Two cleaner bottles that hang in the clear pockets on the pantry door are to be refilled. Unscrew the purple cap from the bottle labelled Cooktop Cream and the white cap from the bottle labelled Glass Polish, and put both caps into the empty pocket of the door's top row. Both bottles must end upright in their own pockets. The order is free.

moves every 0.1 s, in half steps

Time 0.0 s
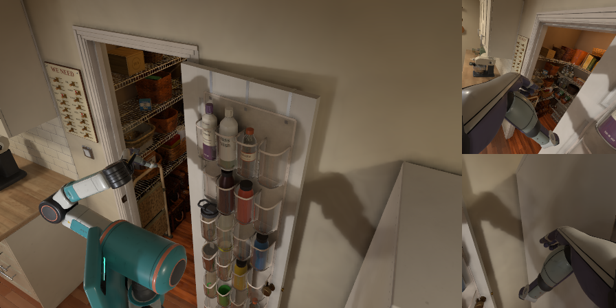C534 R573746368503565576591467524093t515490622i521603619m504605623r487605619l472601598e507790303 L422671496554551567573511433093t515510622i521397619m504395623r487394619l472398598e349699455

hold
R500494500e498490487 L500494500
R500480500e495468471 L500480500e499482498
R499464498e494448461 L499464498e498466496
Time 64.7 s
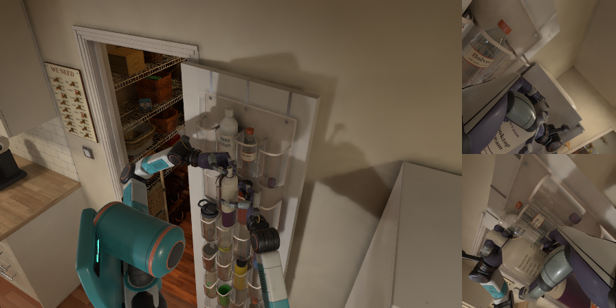C534 R509679455418498557557500582093t515490622i521603619m504605623r488606619l472602598e538735345 L504654457550500414414500450015t515470622i523440622m505440622r492472565l483469557e402708513

R562498453 L479464517500486500500
R555498459499500498500 L473452522500482500500
R543500470 L466440526500478500500
R525498479499500498500 L457428530499474498500
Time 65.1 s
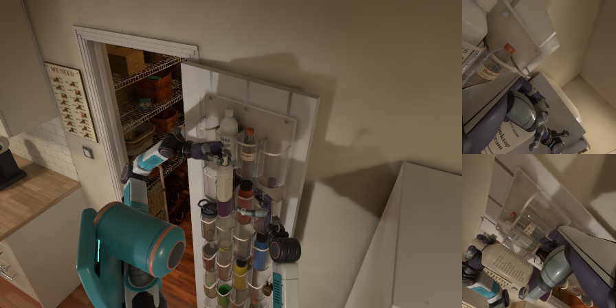C534 R522679446418500557557500582093t515490622i521603619m504605623r488606619l472602598e538737339 L499644462562500421421500438015t515470622i523440622m505440622r492472565l483469557e402705513

R513498489 L455420536499470498500
R505500497 L461418538500468500500
L461416538500468500500e521444496
L456414538500468500500e521440494
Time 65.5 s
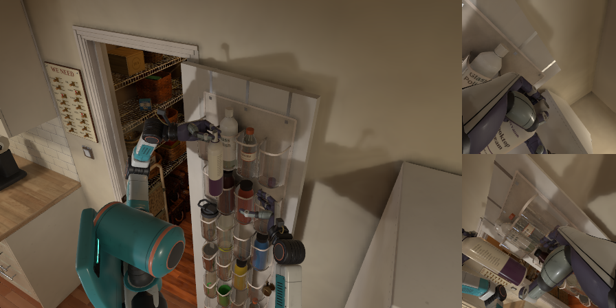C534 R524679445418500557557500582093t515490622i521603619m504605623r488606619l472602598e538737338 L490626471579500438438500421015t515470622i523440622m505440622r492472565l483469557e406696513

R497498499 L453414537502466499500t501479492i499508498m500509496r500499498
L456416538500466500500
L456414538499466498500e532432484
L456414538500466500500e539430480
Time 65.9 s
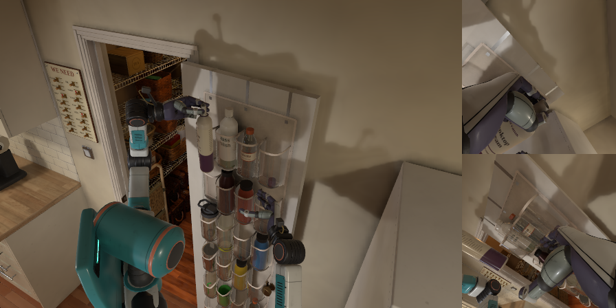C534 R524679445418500557557500582093t515490622i521603619m504605623r488606619l472602598e538737338 L480607481592499460460500408015t514470622i523440622m506440623r492471564l483469557e412682510

L461416538500466500500e537428475
L463418538502466499500e523432470
L470428544502468499500e512442470
L478442549500468500500
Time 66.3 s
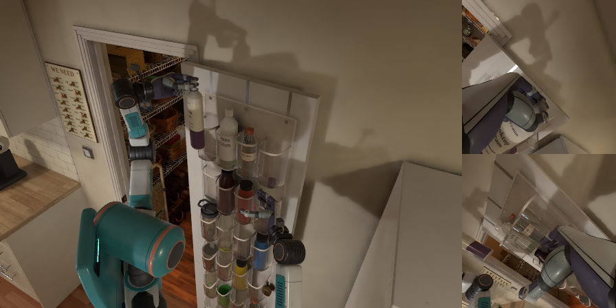C534 R524679445418500557557500582093t515490622i521603619m504605623r488606619l472602598e538737338 L473591489598500481481501402015t514470622i523440622m506440623r492471564l483469557e418667504

L489456555500468500500
L500468558501468497500t503479492
L509480558501470497500
L509488558502472499500
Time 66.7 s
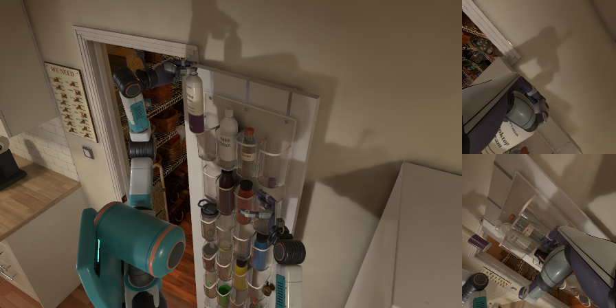C534 R524679444418500557557500582093t515490622i521603619m504605623r488606619l472602598e538737338 L472582504600499507507500400015t514470622i523440622m506440623r492471564l483469557e420662500

R497498499 L513494558502474499500e521500503
L520498562500474500500e520504504
L522500563500474500500
L519500560499476498500
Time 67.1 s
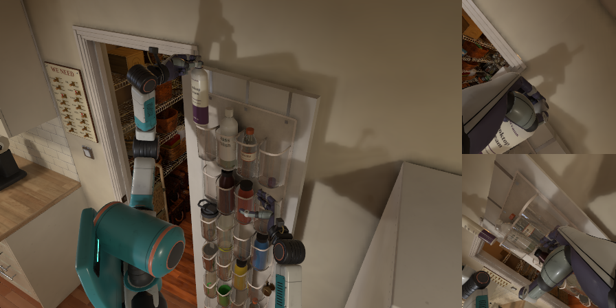C534 R524679445418500557557500582093t515490622i521603619m504605623r488606619l472602598e538737338 L475582519596500526526501404015t514470622i523440622m506440623r492471564l483469557e423662501

L513500554499478498500
L512498546500480500500
L511498535502484499500
L509500522502490499500
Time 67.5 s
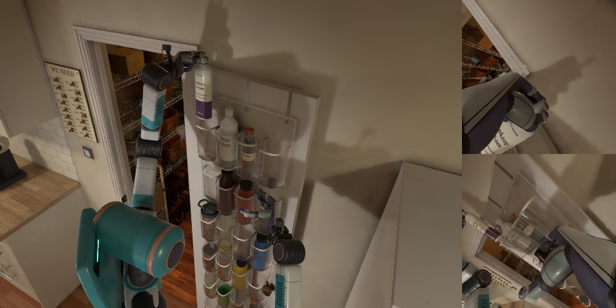C534 R523679445418500557557500582093t515490622i521603619m504605623r488606619l472602598e538737338 L478582529592499539539501408015t514470622i523440622m506440623r492471564l483469557e426662501

L503500510500494500500t504479491
hold
hold
L499498498
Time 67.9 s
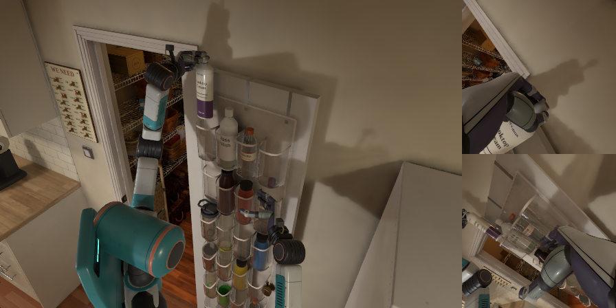C534 R524679444418500557557500582093t515490622i521603619m504605623r488606619l472602598e538737338 L478582532590499543543501410015t515470622i523440622m506440622r492471564l483469557e426662501

R500500500
hold
R501500502
R498500501
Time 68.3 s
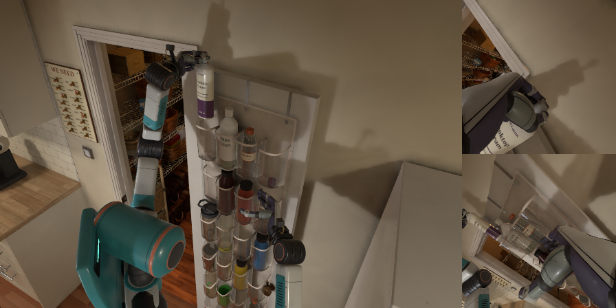C534 R524679445418500557557500582093t515490622i521603619m504605623r488606619l472602598e538737338 L479582532590499543543501410015t515470622i523440622m506440622r492471564l483469557e427662501

hold
hold
R497498499
L502500499
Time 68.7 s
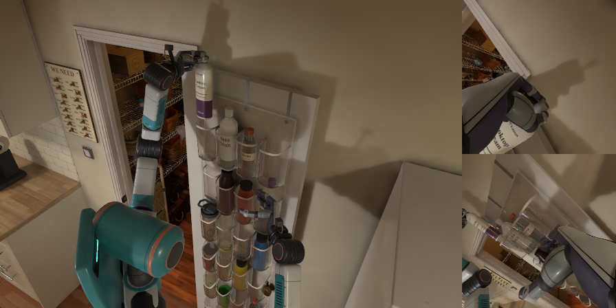C534 R523679445418500557557500582093t515490622i521603619m504605623r488606619l472602598e538737339 L478582531590499543543501410015t515470622i523440622m506440622r492471564l483469557e426662501

R504500498 L505508502499500498500
L505518506500500496500
L502524508499500494500
L499526507
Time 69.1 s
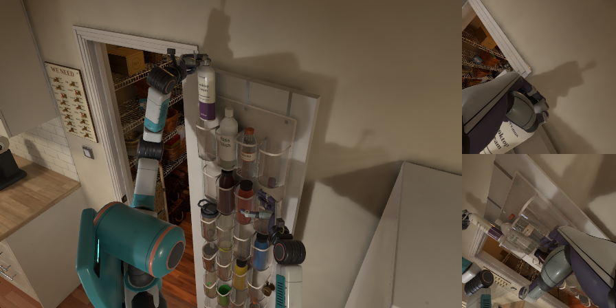C534 R524679445418500557557500582093t515490622i521603619m504605623r488606619l472602598e538737338 L480585533590497543543499410015t515470622i523440622m506440622r492471564l483469557e426666503

L497530504499500498500
L500534500e483526515
L500544500e478534518
L498554501
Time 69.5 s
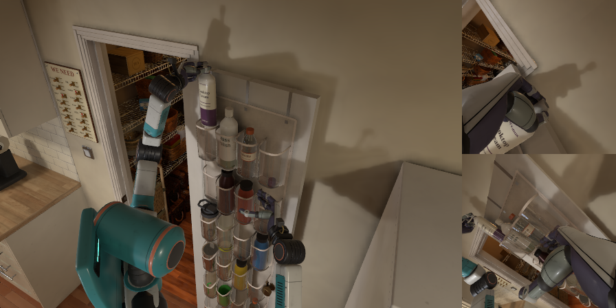C534 R524679445418500557557500582093t515490622i521603619m504605623r488606619l472602598e538737338 L480593533590496543543499410015t515470622i523440622m506440622r492471564l483469557e422672507

L501570502
L501580502
L500586500498502501500
L499586498
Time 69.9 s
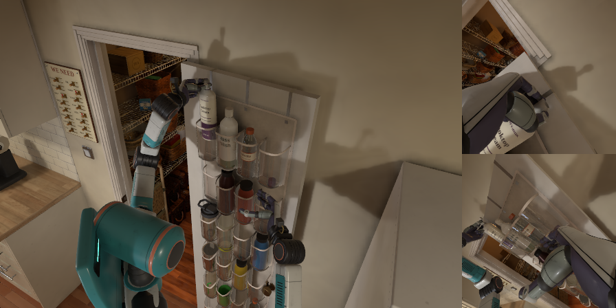C534 R524679445418500557557500582093t515490622i521603619m504605623r488606619l472602598e538737338 L480611534590496543543498410015t515470622i523440622m506440622r492471564l483469557e416685512

L497586499
L498584501
L500574500498500501500
L500558500
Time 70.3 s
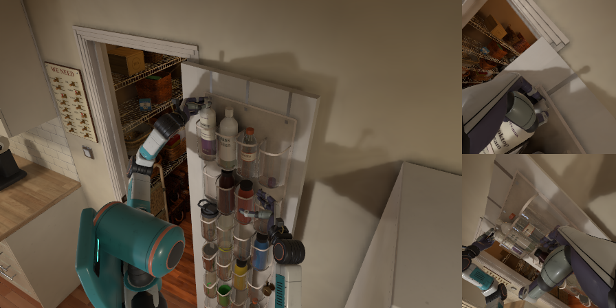C534 R524679445418500557557500582093t515490622i521603619m504605623r488606619l472602598e538737338 L480627534590496542542498409015t515470622i523440622m506440622r492471564l483469557e408699513

L500540500
L499526498
L499512498
R497498499
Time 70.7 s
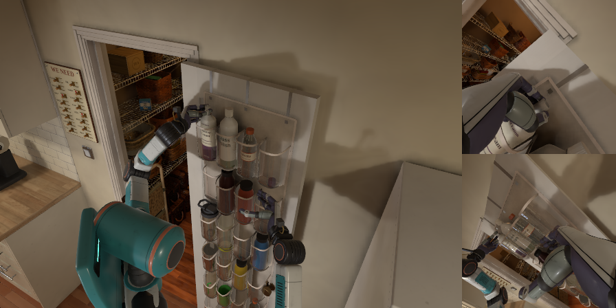C534 R524679444418500557557500582093t515490622i521603619m504605623r488606619l472602598e538737338 L480635534591496542542498409015t516470622i523440622m506440622r492471564l483469557e404703513

L498502501499500503500
R502500504
hold
L498500501500500500500t501479492i499508498m500508496
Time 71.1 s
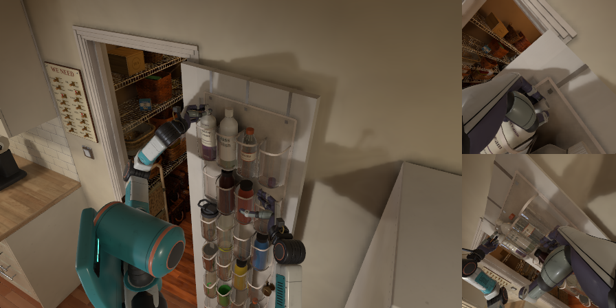C534 R524679445418500557557500582093t515490622i521603619m504605623r488606619l472602598e538737339 L480636534591497542542498409015t516470622i523440622m506440622r492471564l483469557e404703513

L497500499
hold
L502500499
hold
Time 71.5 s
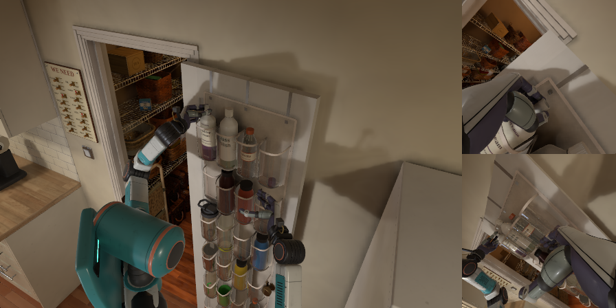C534 R524679445418500557557500582093t515490622i521603619m504605623r488606619l472602598e538737339 L480635534591496542542498409015t516470622i523440622m506440622r492471564l483469557e404703513

L500500500
hold
hold
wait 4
Lt500488496i500504499m499505498
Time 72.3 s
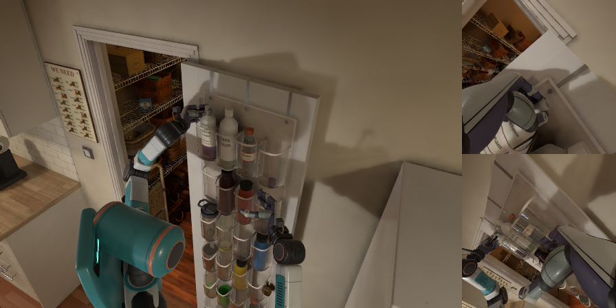C534 R524679445418500557557500582093t515490622i521603619m504605623r488606619l472602598e538737339 L480635533591496542542498409015t515470622i524440622m506440622r492471564l483469557e404703513

Lt500499500i500501500m500501500r500500499
Lt500501500i500499500m500499500r500500501
Lr499500500
L497498499t500500499i500499500m500499499r500500499
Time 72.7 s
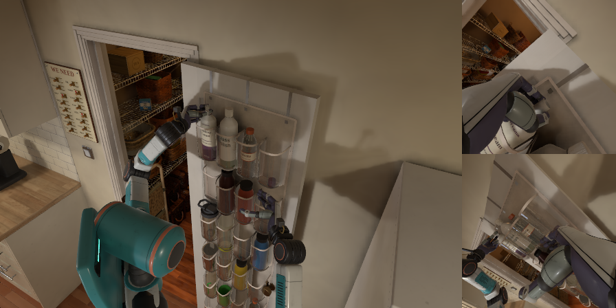C534 R524679445418500557557500582093t515490622i521603619m504605623r488606619l472602598e538737339 L481636534591497542542498409019t516472622i524438623m506439622r492471565l483469557e404703513

Li500499500m500499499r500500499
L497498499t500504499i500495500m500496500
R504500500 L504500498t500507500i500489500m500491501r499499506l499499504
Lt500509500i500488500m500488501r499499507l500500505
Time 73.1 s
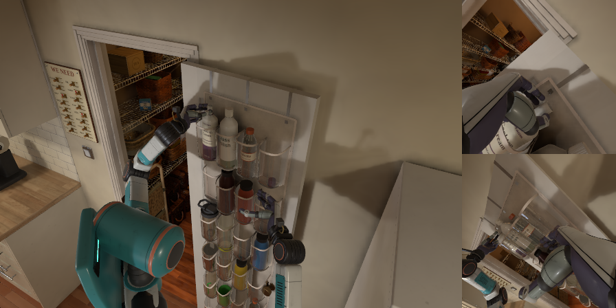C534 R524679445418500557557500582093t515490622i521603619m504605623r488606619l472602598e538737339 L480636534591497542542498409027t515476621i524433623m506434622r492471566l483469558e404703513

L502498499t500510501i500488500m500487501r499499504l500499509
L497498499t500510500i500489500m500488500r500498507l500499507
Lt500510500i500490500m500489500r500499506
Lt500506500l500499504
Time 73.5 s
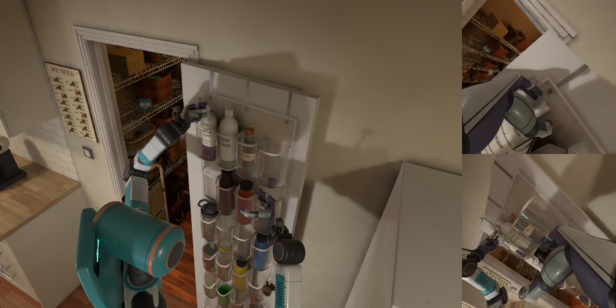C534 R524679445418500557557500582093t515490622i521603619m504605623r488606619l472602598e538737339 L480635533591497542542498409057t515489622i524417623m506417623r492469576l482468567e404703513

Lr500500502l500499504
hold
hold
L487498496
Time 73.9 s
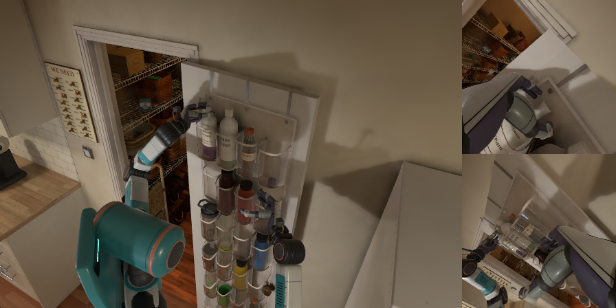C534 R524679445418500557557500582093t515490622i521603619m504605623r488606619l472602598e538737339 L480636533591497542542498409060t515490622i524415623m506415623r492469578l482468570e404703513

L467500487l500500501
L453498472
L446494451
L465488430499502503500
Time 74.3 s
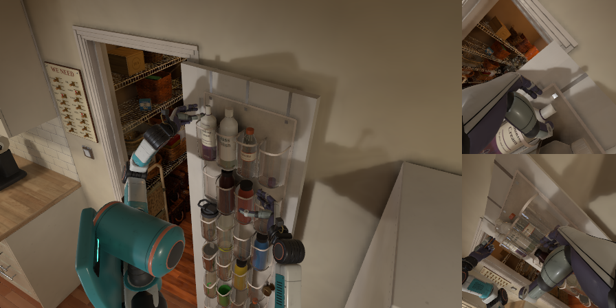C534 R523679445418500557557500582093t515490622i521603619m504605623r488606619l472602598e538737339 L470635525591497542542498409060t515490622i524415623m506415623r492469578l482468570e402704513

L504484418501504506500
R504500498 L542484423501504506500
L567486451500504504500
L571490480
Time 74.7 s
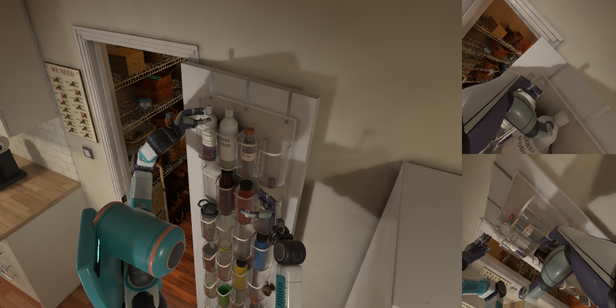C534 R524679444418500557557500582093t515490622i521603619m504605623r488606619l472602598e538737338 L481632512592500539539500408060t515490622i524415623m506415623r492469578l482468570e412693513

L559494506500502500500e524480499
L540498518
L517500512
hold
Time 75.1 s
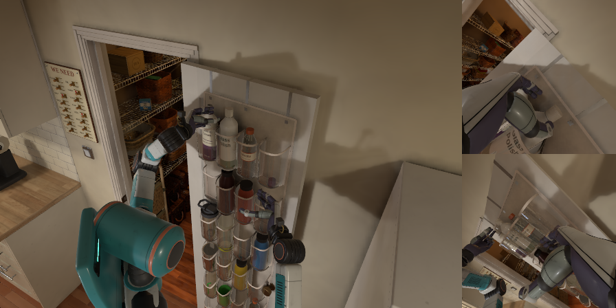C534 R524679445418500557557500582093t515490622i521603619m504605623r488606619l472602598e538737339 L488632514592500539539500408060t515490622i524415623m506415623r492469578l482468570e416691513

hold
hold
hold
hold
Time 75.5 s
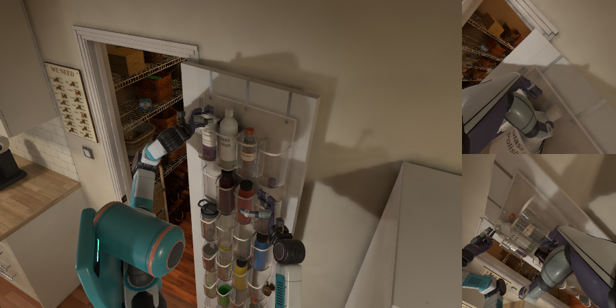C534 R524679445418500557557500582093t515490622i521603619m504605623r488606619l472602598e538737339 L488632514592500539539500408060t515490622i524415623m506415623r492469578l482468570e416691513

L497498499
hold
hold
hold
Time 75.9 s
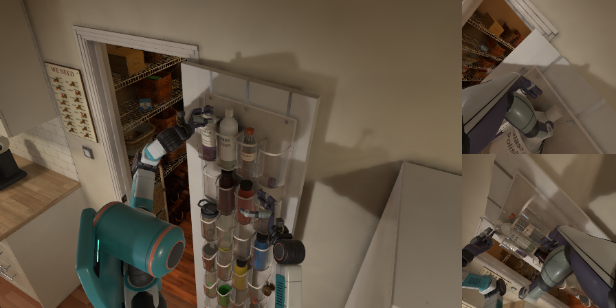C534 R524679445418500557557500582093t515490622i521603619m504605623r488606619l472602598e538737339 L488631514592500539539500408060t515490622i524415623m506415623r492469578l482468570e415691513

hold
hold
hold
hold
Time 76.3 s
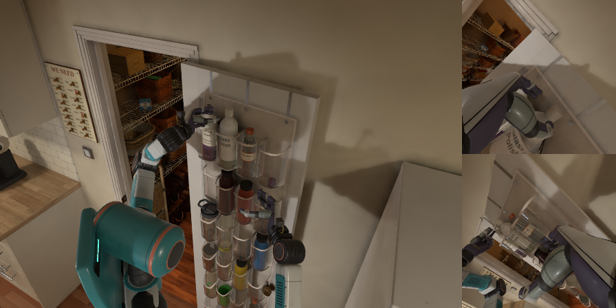C534 R524679445418500557557500582093t515490622i521603619m504605623r488606619l472602598e538737339 L488631514592500539539500408060t515490622i524415623m506415623r492469578l482468570e415691513

hold
hold
hold
hold
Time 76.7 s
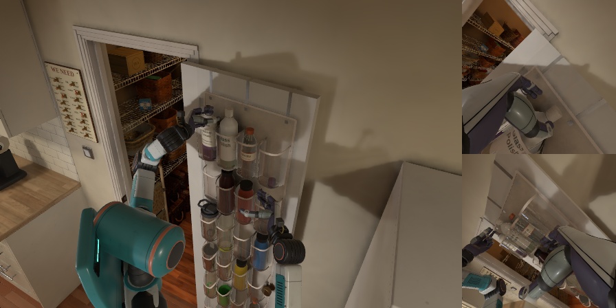C534 R524679445418500557557500582093t515490622i521603619m504605623r488606619l472602598e538737339 L488631514592500539539500408060t515490622i524415623m506415623r492469578l482468570e415691513

hold
hold
hold
hold
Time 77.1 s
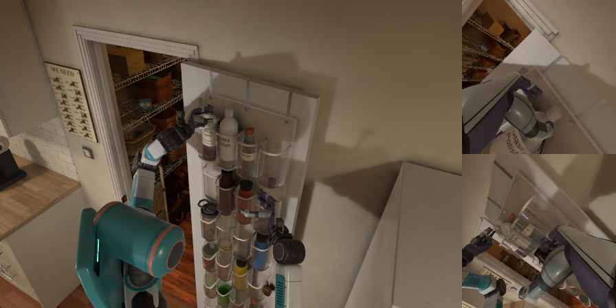C534 R524679445418500557557500582093t515490622i521603619m504605623r488606619l472602598e538737339 L488631514592500539539500408060t515490622i524415623m506415623r492469578l482468570e416691513

hold
hold
hold
hold
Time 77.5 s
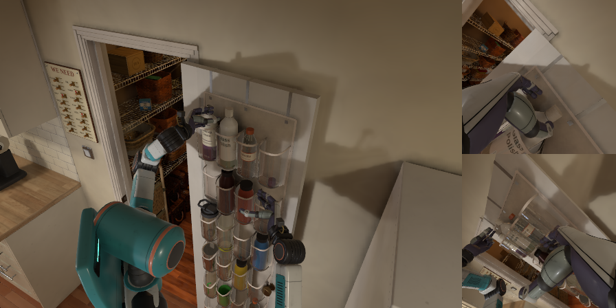C534 R524679445418500557557500582093t515490622i521603619m504605623r488606619l472602598e538737339 L488631514592500539539500408060t515490622i524415623m506415623r492469578l482468570e415691513

hold
hold
hold
hold
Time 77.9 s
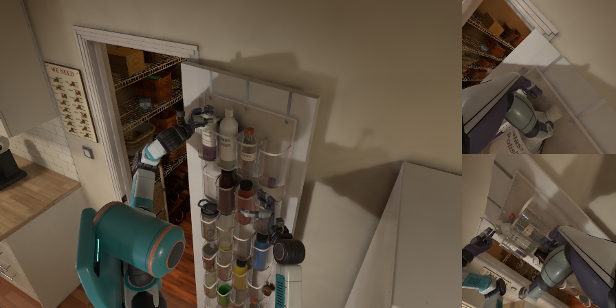C534 R524679445418500557557500582093t515490622i521603619m504605623r488606619l472602598e538737339 L488631514592500539539500408060t515490622i524415623m506415623r492469578l482468570e415691513

hold
hold
hold
hold
